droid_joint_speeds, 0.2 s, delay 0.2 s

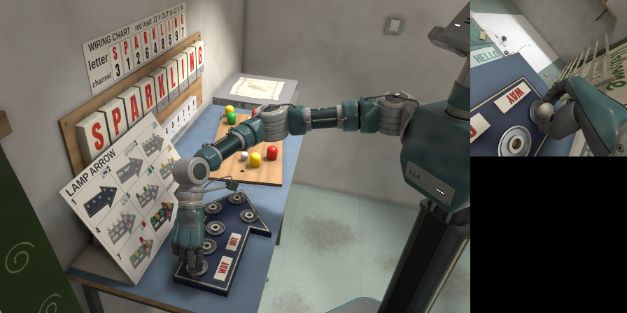R joints 76 38 -78 64 105 -60 -48, 660 -144 60, 0 1 -100, 41 91 1, 35, tips 15 22 124, 23 71 125, 6 72 125, -10 40 66, -21 39 59. Torso joints 699. Base. Camera 840 417 758, -37 -75 -55, -90 43 3

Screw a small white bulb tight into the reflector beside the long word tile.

[-0.02, 0.01, 0.04, 0.01, 0.02, -0.02, -0.01, 0.85, 0.000, 0.051, 0.000, 0.000, -0.054, 0.000, 0.000, -0.049, 0.000, 0.000, 0.000, 0.000, 0.000, 0.000, 0.000, 0.000, 0.000, 0.000, 0.00]
